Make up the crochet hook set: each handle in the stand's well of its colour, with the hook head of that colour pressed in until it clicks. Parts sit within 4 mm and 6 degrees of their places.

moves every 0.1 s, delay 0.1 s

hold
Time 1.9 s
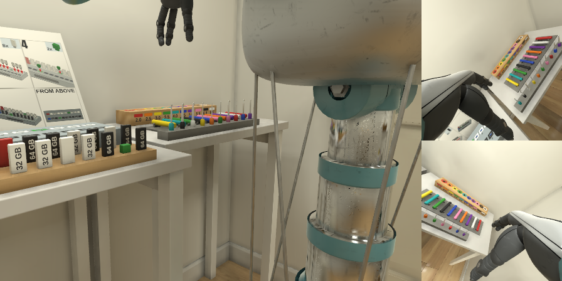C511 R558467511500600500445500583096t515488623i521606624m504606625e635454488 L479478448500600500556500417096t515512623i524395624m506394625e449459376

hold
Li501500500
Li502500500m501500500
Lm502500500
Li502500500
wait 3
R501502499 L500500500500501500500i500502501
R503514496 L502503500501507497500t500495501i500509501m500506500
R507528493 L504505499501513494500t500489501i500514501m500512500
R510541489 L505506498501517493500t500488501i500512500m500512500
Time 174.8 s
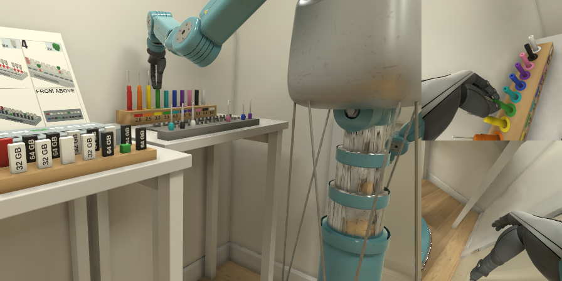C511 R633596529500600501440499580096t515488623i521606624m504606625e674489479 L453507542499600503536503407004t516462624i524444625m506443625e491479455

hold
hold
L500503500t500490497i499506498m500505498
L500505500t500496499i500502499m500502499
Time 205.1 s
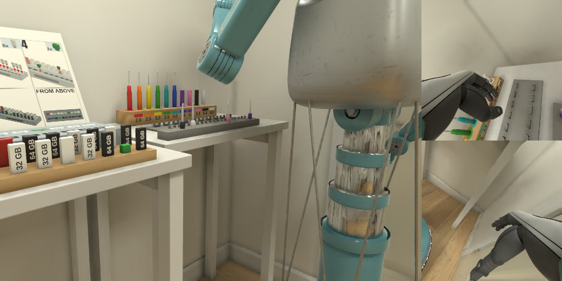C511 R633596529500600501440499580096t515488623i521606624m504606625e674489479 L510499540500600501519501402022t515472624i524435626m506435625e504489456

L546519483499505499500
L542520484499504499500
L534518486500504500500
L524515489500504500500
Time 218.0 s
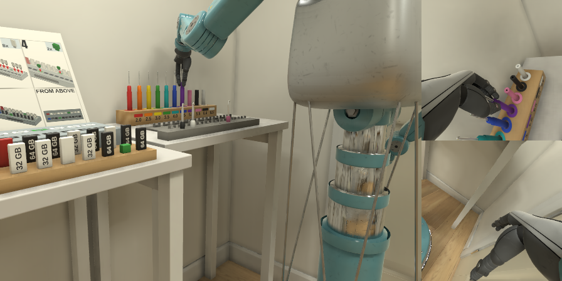C511 R633596529500600501440499580096t515488623i521606624m504606625e674489479 L473503564499600503534503406009t515464624i524441625m506439625e495472471

L514466483499504500500t500506500m500497500
L523483470500504500500e491511477
L527500461499504500500
L528510459499504499500t500501500
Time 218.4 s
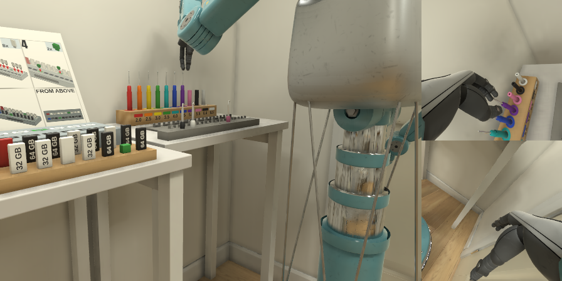C511 R633597529500600500440499580096t515488623i521606624m504606625e674489479 L478490558499600503528503404021t515471624i524435625m506434625e491471468

L528515459499504499500
L528515459499504499500
L529515458499504499500
L529515458499504499500
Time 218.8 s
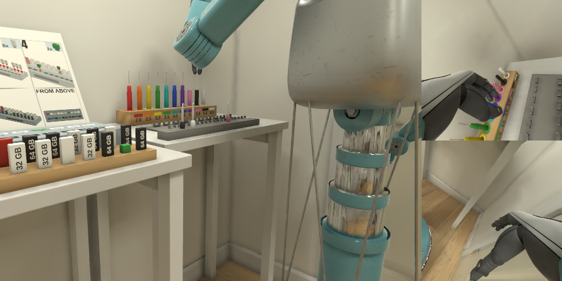C511 R633596529500600501440499580096t515488623i521606624m504606625e674489479 L490494541499600502523502403022t515471624i524435625m506435625e491481452

L529517458498504499500
L528518459498504499500
L528520460499504499500
L527520462499504500500
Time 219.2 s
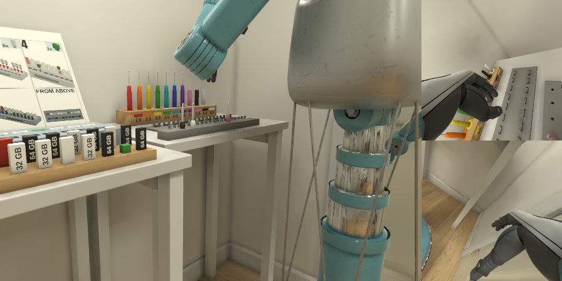C511 R633596529500600501440499580096t515488623i521606624m504606625e674489479 L502501523500600501517501402022t515471624i524435625m506435625e493487436

L524519467499505500500
L519517475499505499500
L513514484499504499500
L508509492499503500500
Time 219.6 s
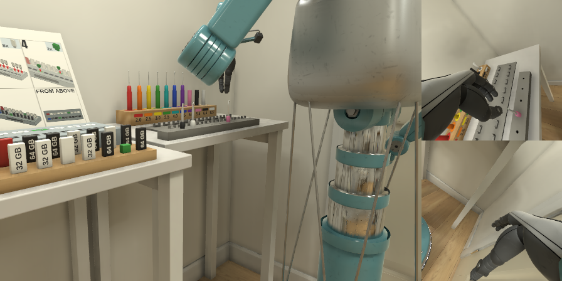C511 R633596529500600501440499580096t515488623i521606624m504606625e674489479 L512508510500600500511500401022t515471624i524435625m506435625e497489421

L504504497500502500500
L501502499
hold
hold
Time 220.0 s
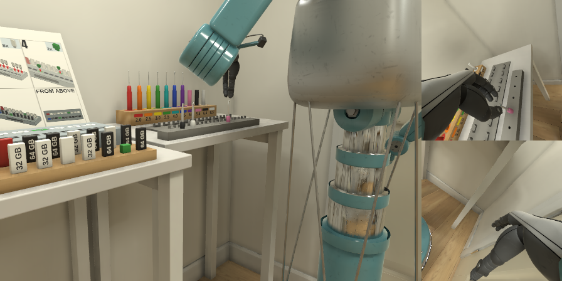C511 R633596529500600501440499580096t515488623i521606624m504606625e674489479 L514511507500600500508500400022t515471624i524435625m506435625e498489418

hold
L500517499499501500500
L499534498
L500539497
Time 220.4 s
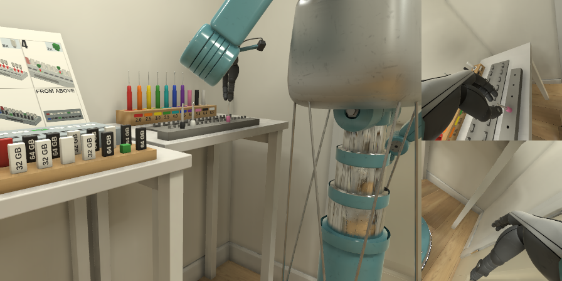C511 R633596529500600501440499580096t515488623i521606624m504606625e674489479 L514516507500600499507499400022t515471624i524435625m506435625e498489417

L500534498
L500524500
L500514500
L500506500
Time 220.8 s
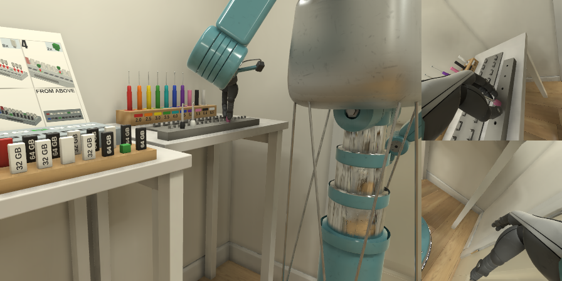C511 R633596529500600501440499580096t515488623i521606624m504606625e674489479 L514528507500600499507499400022t515471624i524435625m506435625e502490412

hold
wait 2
Lt500495500i500505500m500505500
hold
Li500505500m500505500
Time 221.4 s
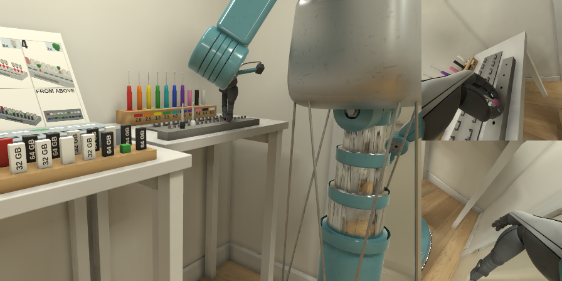C511 R633596529500600501440499580096t515488623i521606624m504606625e674489479 L514529506500600499507499400020t515471624i524435625m506435625e502490412

Lt500496500i500505500m500505500
Lt500496500i500505500m500505500
Lt500496500
Lt500498499i499502499m500501499
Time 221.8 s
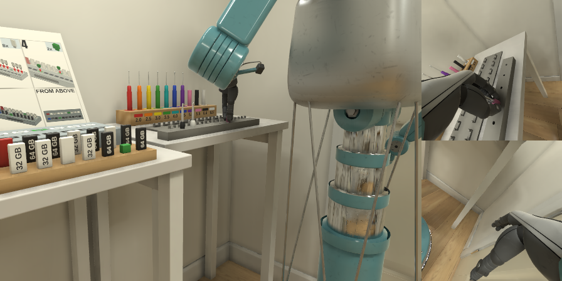C511 R633596529500600501440499580096t515488623i521606624m504606625e674489479 L514529506500600499507499400008t515465624i524442626m506442625e502490412

Lt501493497i499503498m500503498
Lt501487496i499505498m500505497
Lt501489497
L500496500t500493498i499504499
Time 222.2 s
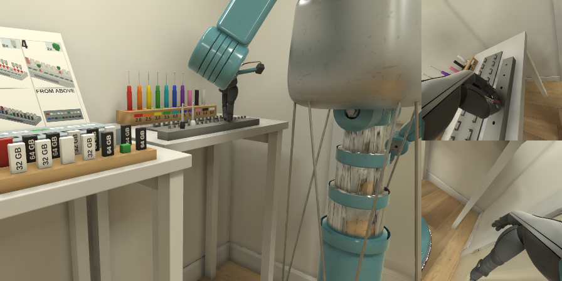C511 R633596529500600501440499580096t515488623i521606624m504606625e674489479 L514529506500600499507499400005t516463624i524443625m506443625e502490412

L500488500
L500477504500499500500i499505498
L499466511500497500500t500492497
L497463522500495500500
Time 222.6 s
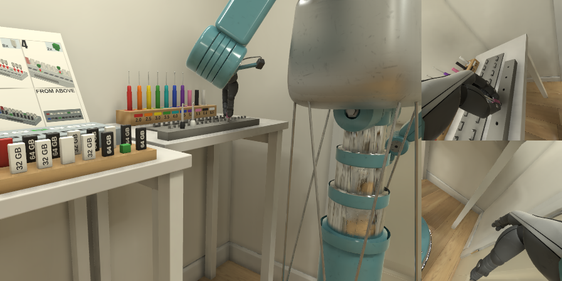C511 R633596529500600501440499580096t515488623i521606624m504606625e674489479 L514524507500600499507499400005t516463624i524443625m506443625e501490413

L495466535501495500500t500491497
L490473544501495500500
L484478548500495500500
L480483549500495500500t501491497
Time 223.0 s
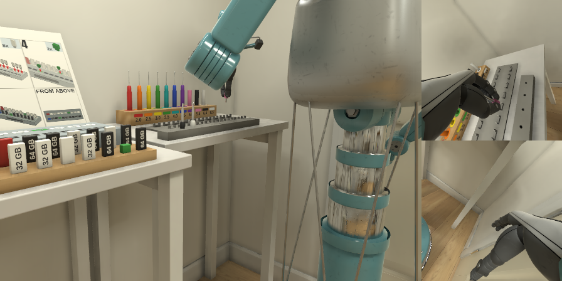C511 R633596529500600501440499580096t515488623i521606624m504606625e674489479 L511510520500600500514500401005t515463624i524444625m506443625e499491431

L477486548501495501500t501490497
L476488547501495501500t501488496i498505498m499506497
L475488547501495501500
L474488548501495500500i498506498
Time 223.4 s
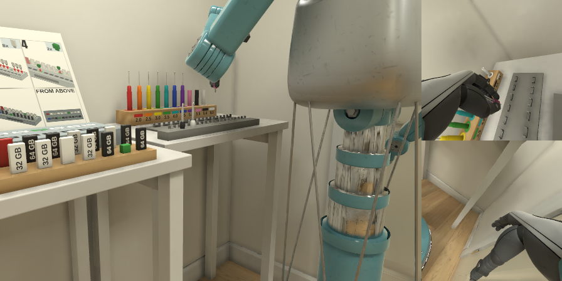C511 R633596529500600501440499580096t515488623i521606624m504606625e674489479 L502504540500600500522500402004t516463624i524443625m506443625e498487452

L473489548502495500500m500506498
L471490546502495501500e493470535
L467491543501494501500e492466532
L467494536501494501500
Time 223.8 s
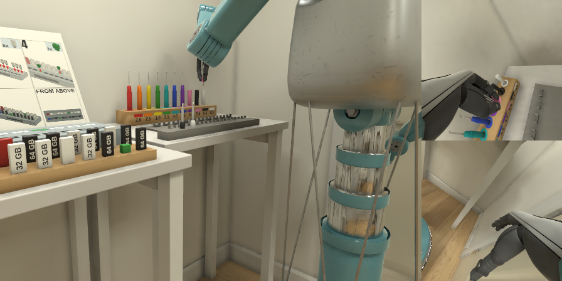C511 R633596529500600501440499580096t515488623i521606624m504606625e674489479 L491499560500600501528501404004t516463624i523443625m506444625e497476469

L472501526502495501500
L481507515502496501500
L490512506
L497512502
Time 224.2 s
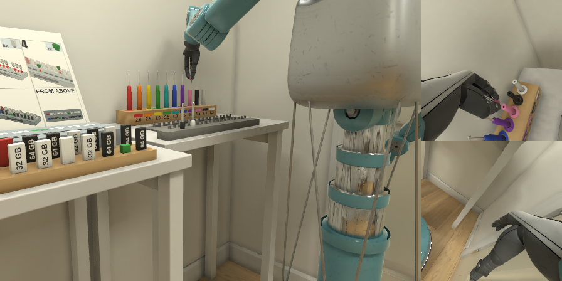C511 R633597529500600501440499580096t515488623i521606624m504606625e674489479 L480499572500600501535501406004t516463624i523443625m506444625e497467478

L500510500
L500506500
hold
hold
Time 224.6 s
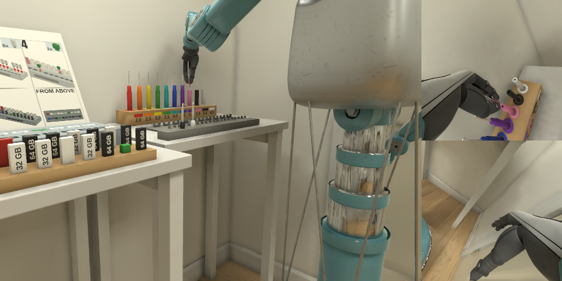C511 R633596529500600501440499580096t515488623i521606624m504606625e674489479 L480502572499600502536502407004t516463624i523443625m506444625e498468478

hold
hold
Lt500489496
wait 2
L500501500
L499503499
L500505499
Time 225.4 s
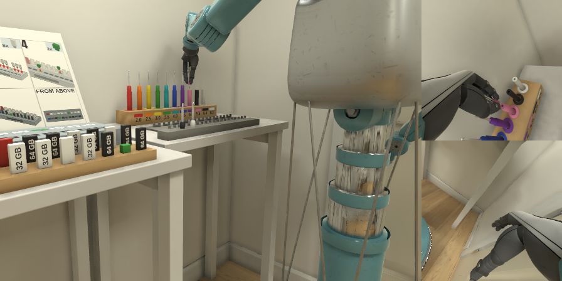C511 R633596529500600501440499580096t515488623i521606624m504606625e674489479 L480503572499600502536502407004t515463623i523443625m506444625e498468478

L500506500
L500506500
L500505500
hold
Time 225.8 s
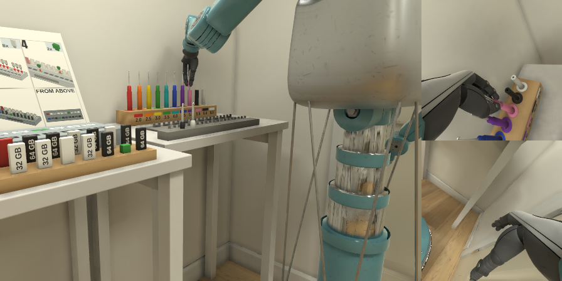C511 R633596529500600501440499580096t515488623i521606624m504606625e674489479 L480505572499600502536502407004t515463623i523443625m506444625e498469478

hold
hold
L500504500t499495498i500503499m500503498
L500507500t500499500i500501500m500501500
Lt500501500i500499500m500499500
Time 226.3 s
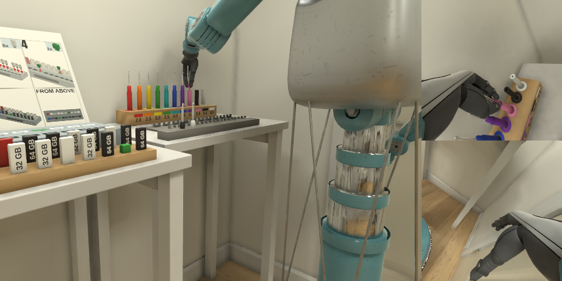C511 R633596529500600501440499580096t515488623i521606624m504606625e674489479 L479507572499600502536502407005t515463624i524443625m506444625e498469477

Lt500501500i500498500m500498500
L500494500t500501500i500498500m500498500
L500489500
L500490500m500499500
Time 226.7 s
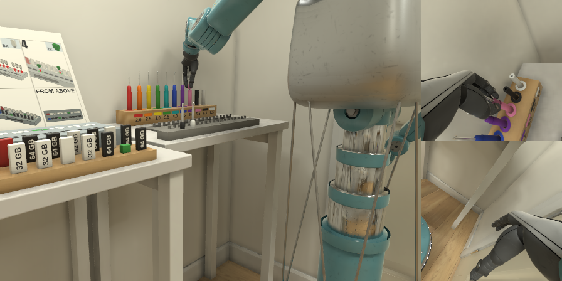C511 R633596529500600501440499580096t515488623i521606624m504606625e674489479 L480506572499600502536502407009t515465624i524441625m506441625e499470477

hold
hold
hold
Lt500497500i500504500m500504500
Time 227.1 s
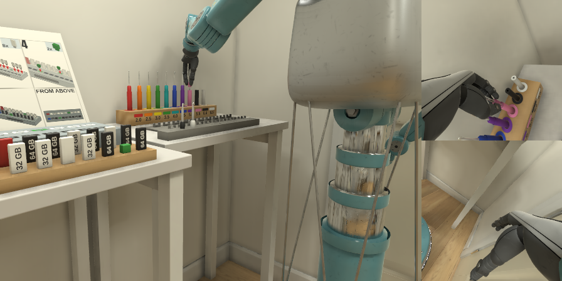C511 R633596529500600501440499580096t515488623i521606624m504606625e674489479 L480504572499600502536502407009t515465624i524441625m506441625e498469478

L500501500i500505500
Lt500497500i500505500m500505500
L500502500t500497501i500505500m500505500
L501509499t500497501i500505500m500505500
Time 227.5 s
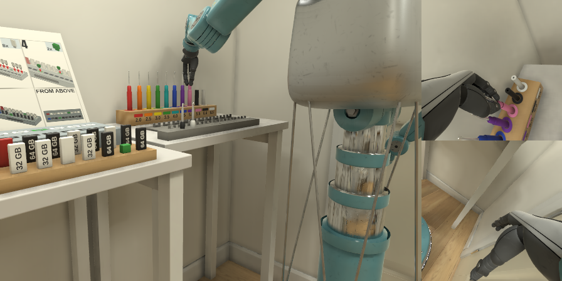C511 R633596529500600501440499580096t515488623i521606624m504606625e674489479 L480505572499600502536502407003t515462624i524445625m506444625e498469478

L501516498t499500500i500503500m500502500
L501516497t501492497i499503498m500503498
Lt502483493i498506497m500506496
L499506499t503478490i497510495m500509494
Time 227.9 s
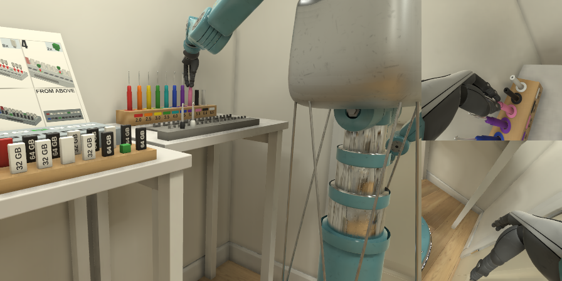C511 R633596528500600501440499580096t515488623i521606624m504606625e674489479 L480506572499600504535504407000t515463625i524448625m506447625e499470477

L498498500i497510496
L499496500t502480492
Lm498511494
Lt502484494i497510496m498509496
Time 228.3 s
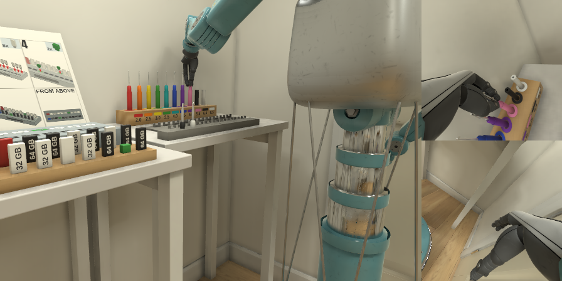C511 R633597529500600500440499580096t515488623i521606624m504606625e674489479 L480505572499600502536502407000t515459623i524446626m507446625e498469477

hold
Lt502487494i498509496m500505497
Lt502490496i498508497m500504498
Lt502495498i498505498m500500499
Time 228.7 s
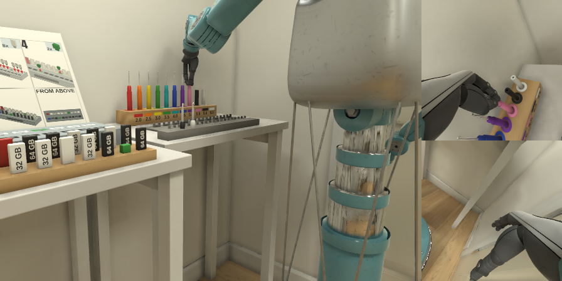C511 R633596529500600501440499580096t515488623i521606624m504606625e674489479 L480505572499600502536502407000t515453621i524449625m506452623e498469477

L500501500t500505501i500497500m500493501
Lt499513502i500491500m501488502
L499503500t499514503i501490501
L499506501i500492501m501491502
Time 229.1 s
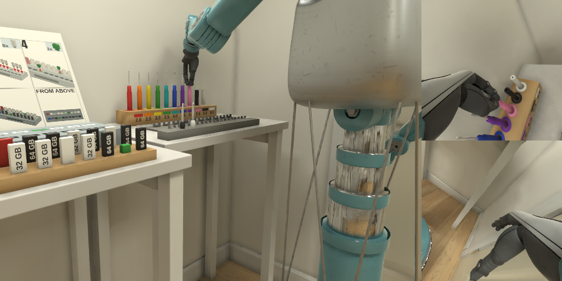C511 R633596529500600501440499580096t515488623i521606624m504606625e674489479 L480505572499600502536502407000t515460623i524445624m506446623e498469477

L499510501t500505501i500493501m501492503
L499511500i500493501m501492503
Li500492502m501490505
L498510500i499491502m501489505
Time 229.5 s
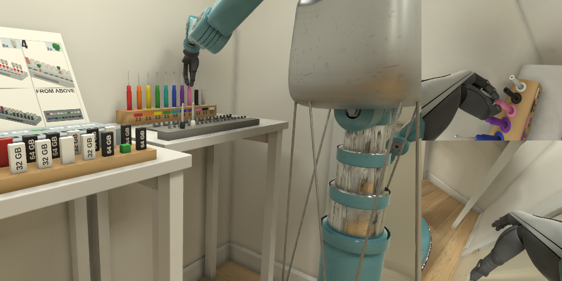C511 R633596528500600501440499580096t515488623i521606624m504606625e674489479 L480505572499600503535504407009t515468624i524443624m506444622e499470477

Li499491502m501488505
Li499491502m501488506
Lt500496500i500497502m501495504
L499512500t500495500i500501501m501499503
